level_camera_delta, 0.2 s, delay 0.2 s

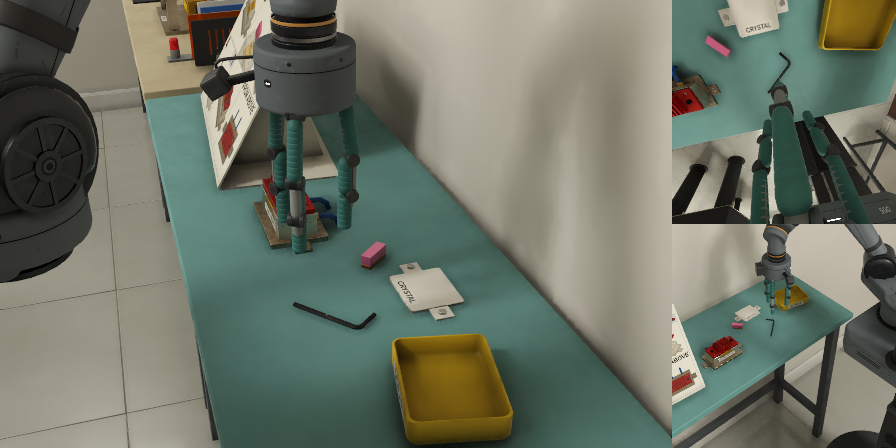R -39 419 756, -2 100 -2, 73 0 -68, 63. Base. Camera 550, -1 49 87, 100 2 0

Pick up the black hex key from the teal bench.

R552555499501483499464 B500500500
